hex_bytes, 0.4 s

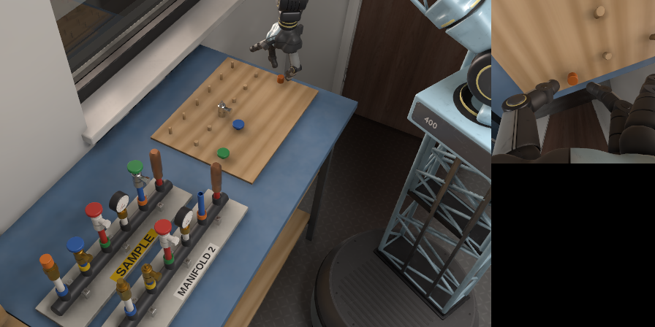R 148 1087 1374, -2 100 4, -59 -5 81, 50, tips 0 -38 176, 30 125 157, 0 35 178, -30 125 157. Base. Camera 1154, 2 75 66, 100 -2 0

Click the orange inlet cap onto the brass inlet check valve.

8007FE8EE800800800BB680083C8008008008008007D7800800800800800800800
